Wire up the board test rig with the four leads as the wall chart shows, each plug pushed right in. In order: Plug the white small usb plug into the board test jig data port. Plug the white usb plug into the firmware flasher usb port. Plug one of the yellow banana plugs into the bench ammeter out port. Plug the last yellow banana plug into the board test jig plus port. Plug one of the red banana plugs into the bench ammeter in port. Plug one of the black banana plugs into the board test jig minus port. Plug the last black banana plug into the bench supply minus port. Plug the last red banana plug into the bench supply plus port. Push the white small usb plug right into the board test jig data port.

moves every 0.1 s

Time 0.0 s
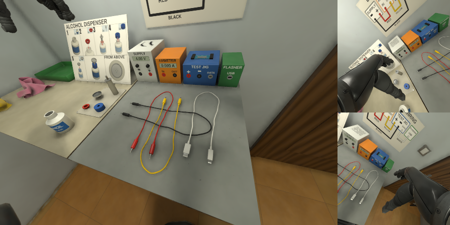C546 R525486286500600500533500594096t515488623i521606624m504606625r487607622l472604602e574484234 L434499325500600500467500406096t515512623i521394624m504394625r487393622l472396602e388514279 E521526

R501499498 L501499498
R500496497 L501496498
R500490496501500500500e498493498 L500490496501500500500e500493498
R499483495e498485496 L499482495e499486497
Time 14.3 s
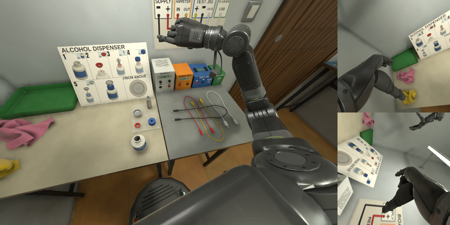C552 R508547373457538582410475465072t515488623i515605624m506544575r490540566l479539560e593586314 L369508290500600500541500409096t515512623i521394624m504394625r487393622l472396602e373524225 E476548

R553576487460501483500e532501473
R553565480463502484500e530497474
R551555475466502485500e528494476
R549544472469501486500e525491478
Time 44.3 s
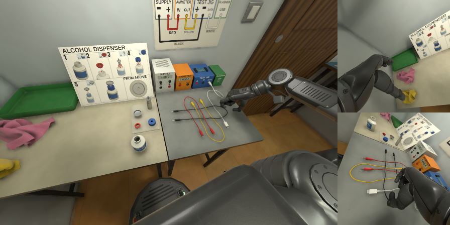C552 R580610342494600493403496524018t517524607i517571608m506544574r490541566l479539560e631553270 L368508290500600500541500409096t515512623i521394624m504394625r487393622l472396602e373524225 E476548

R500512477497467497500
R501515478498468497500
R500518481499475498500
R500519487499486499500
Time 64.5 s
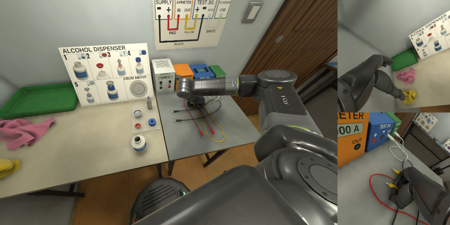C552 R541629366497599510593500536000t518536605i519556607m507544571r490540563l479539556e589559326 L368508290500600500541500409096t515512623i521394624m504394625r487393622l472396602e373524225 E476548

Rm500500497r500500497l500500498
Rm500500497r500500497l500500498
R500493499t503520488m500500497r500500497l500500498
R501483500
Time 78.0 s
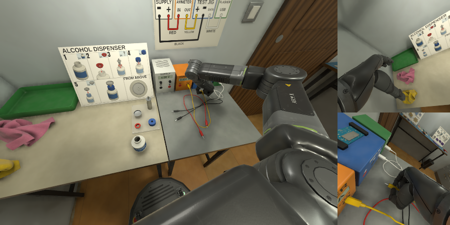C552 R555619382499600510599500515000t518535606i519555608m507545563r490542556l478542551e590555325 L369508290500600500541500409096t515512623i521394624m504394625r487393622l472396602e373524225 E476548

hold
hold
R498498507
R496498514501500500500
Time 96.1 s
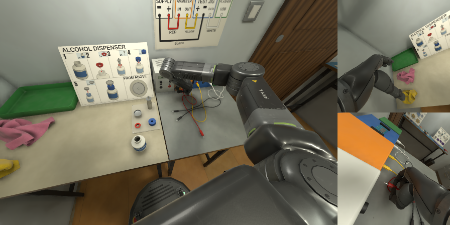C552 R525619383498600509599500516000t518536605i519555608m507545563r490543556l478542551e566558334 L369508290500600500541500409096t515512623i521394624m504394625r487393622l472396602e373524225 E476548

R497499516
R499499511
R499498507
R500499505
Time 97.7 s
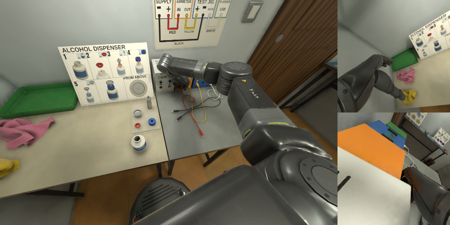C552 R522619393499600510599500515000t517536605i519556608m507545563r490543556l478542551e558558336 L368508290500600500541500409096t515512623i521394624m504394625r487393622l472396602e373524226 E476548

R497499508
hold
R498499505
Rt505518490i505479484
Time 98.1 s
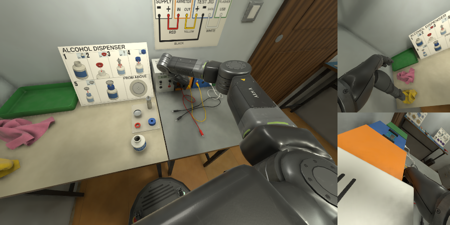C552 R522619393499600510599500516000t516536605i519556608m507545563r490543556l478542551e557557336 L369507290500600500541500409096t515512623i521394624m504394625r487393622l472396602e373524226 E476548

hold
hold
R499499501
R501498498
R502498497
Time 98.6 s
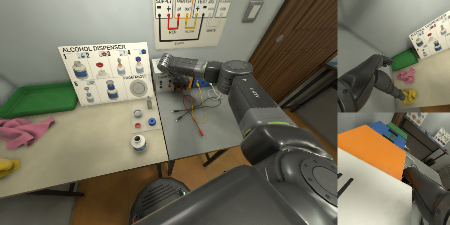C552 R522619393498599510599500516000t517536605i519555608m507545563r490543556l478542551e558557335 L369507290500600500541500409096t515512623i521394624m504394625r487393622l472396602e373524225 E476548

R502498496
hold
hold
hold
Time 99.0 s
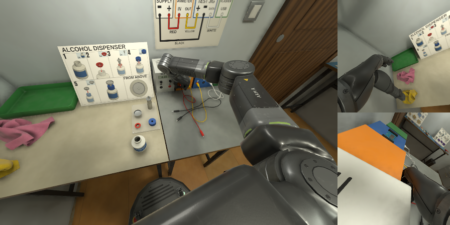C552 R523619392498599510599500516000t518536605i519555607m507545563r490543556l478542551e559557335 L369508290500600500541500409096t515512623i521394624m504394625r487393622l472396602e373523225 E476548

hold
R501499498
Rt501510495i502489493
R501499499t500501500i500499500
Rt500499500i500501500
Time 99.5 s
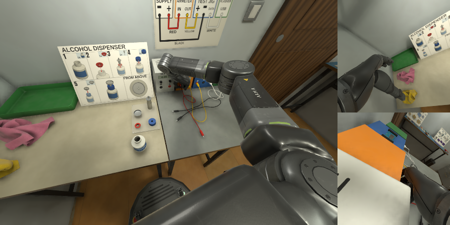C552 R523619392498600510599500516001t518534606i520556608m507545563r490543556l478542551e559557335 L369507290500600500541500409096t515512623i521394624m504394625r487393622l472396602e373523225 E476548

R500499500t500499500
R501495499t500498499i499501499
R502488496t500497500i499502499
R502481490500495500500t499492500i498510499m500499504r500499504l501498502
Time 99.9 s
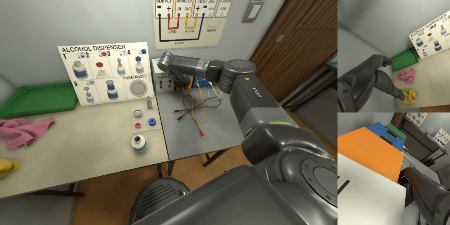C552 R523616391498600510599500516005t518531606i518559607m507545563r490543556l478542551e560556335 L369508290500600500541500409096t515512623i521394624m504394625r487393622l472396602e373524225 E476548

R503478483500485500500t499494501m500499506l500499503
R503480480500476500500t499497500i499505500m500500506r500498507l501498505
R503485479500471500500t500499500i500503500m500500506l500499504
R502490479500469500500t500499500m500500505r500501503l500500502e536489490
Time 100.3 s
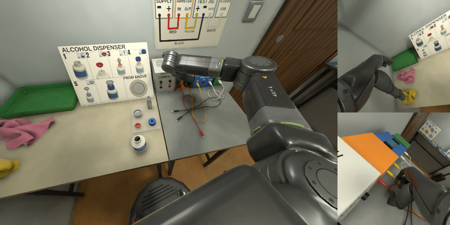C552 R524609384496599509588500547014t518526606i517567607m507544571r490541563l478540557e571552333 L369507290500600500541500409096t515512623i521394624m504394625r487393622l472396602e373524225 E476548

R502492478500468500500r500500502l500500502e536490488
R501493476500468500500m500500502r500500502e537492486
R500494474500468500500e535495485
R499495472499468500500r500499501l500500501
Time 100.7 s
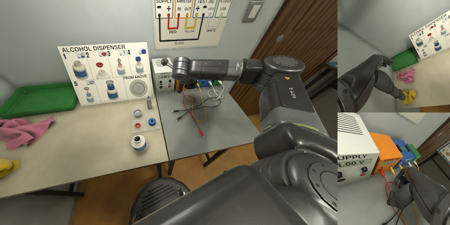C552 R524607376493599507564499577015t518526606i517568607m507544574r490541565l478540558e585549328 L369508290500600500541500409096t515512623i521394624m504394625r487393622l472396602e373524225 E476548

R499496471499468500500
R499498470500468501500
R499500469500468501500l501500501
R498501468500468500500
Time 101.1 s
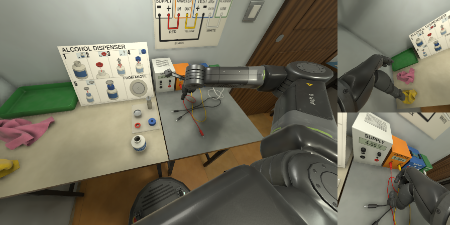C552 R523607363490600503521500598015t518526606i517568607m507544574r490540566l479540559e598549321 L369507290500600500541500409096t515512623i521394624m504394625r487393622l472396602e373523225 E476548

R497502469499468500500l501499501
R496504469499468500500e524500479
R496506470499468501500e524499478
R496508472500468501500
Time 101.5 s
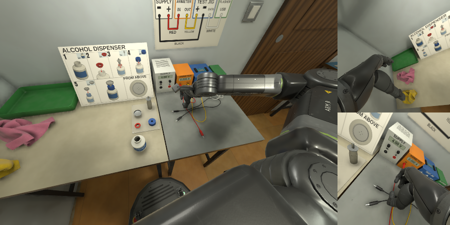C552 R521609352491600498483500598015t518526606i517568607m507544574r490540566l479539560e608550313 L369508290500600500541500409096t515512623i521394624m504394625r487393622l472396602e373524225 E476548

R497510473500468501500
R497513476500469500500
R497517479500470500500
R497519483500476500500
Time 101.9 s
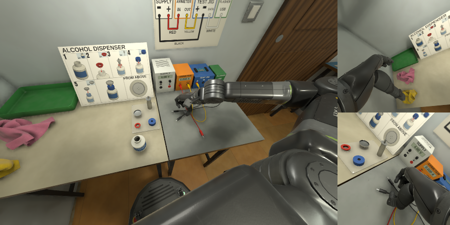C552 R520615342492600494440500580015t518526606i517568607m507544574r490540566l479539560e613551307 L368508290500600500541500409096t515512623i521394624m504394625r487393622l472396602e373524225 E476548

R498519489500486500500
R499515494500494500500
R500508498
hold
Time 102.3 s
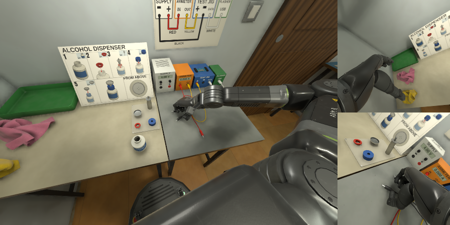C552 R519620340493600494433500574015t518526606i517568607m507544574r490540566l479539560e614553306 L368508290500600500541500409096t515512623i521394624m504394625r487393622l472396602e373524225 E476548

hold
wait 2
R500506500
R499512500499501501500
R499516500
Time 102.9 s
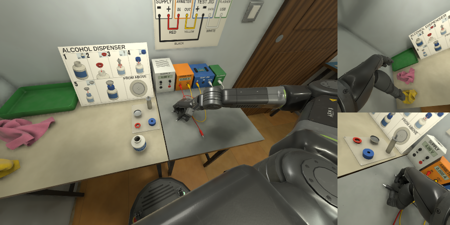C552 R519623340492599493434500575015t518526606i517568607m507544574r490540566l479539560e613554307 L369508290500600500541500409096t515512623i521394624m504394625r487393622l472396602e373524225 E476548

R499515500
R500514500
R500511500
R500507500
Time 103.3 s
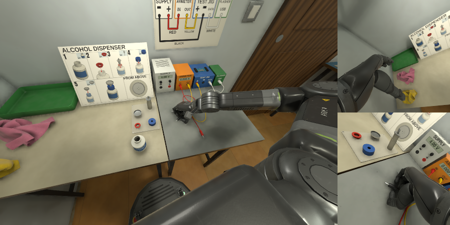C552 R519628340492599493434500575015t518526606i517568607m507544574r490540566l479539560e612555308 L368508290500600500541500409096t515512623i521394624m504394625r487393622l472396602e373524225 E476548

R500503499
hold
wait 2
Rt500505500i500496500
hold
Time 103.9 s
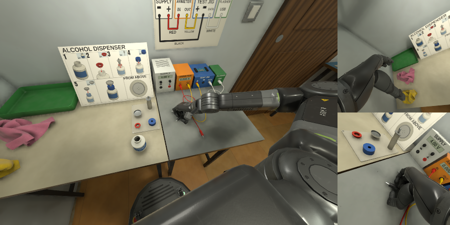C552 R519629340492599493434500575015t517526606i517568607m507544574r490540566l479539560e612556308 L368508290500600500541500409096t515512623i521394624m504394625r487393622l472396602e373524225 E476548

R500500500i500496500
Ri500496500
Ri500496500
Rt500502500i500496500
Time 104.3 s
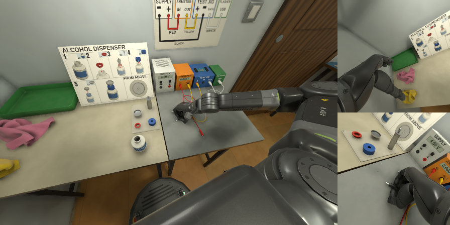C552 R519629340492599493434500575007t517530606i518562607m507544574r490540566l479539560e612556308 L368508290500600500541500409096t515512623i521394624m504394625r487393622l472396602e373524225 E476548

Rt500503500i500496500
Rt500503500i500496500
Rt500503500i500496500
Rt500503500i500496500
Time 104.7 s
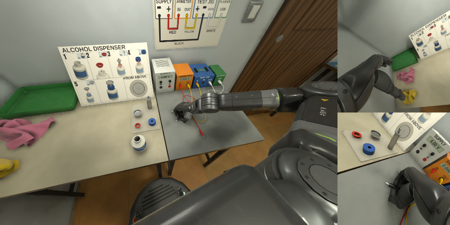C552 R519629340492599493434500575002t517533606i518558607m507544574r490540566l479539560e612556308 L368508290500600500541500409096t515512623i521394624m504394625r487393622l472396602e373524225 E476548

Rt500502499i500497499
Rt501510494i502490494m500500498r500501498l500500498
Rt503518489i504484488m500500497r500500497l500500497
Rt503519489i504482488m500500497r500500497l501500497
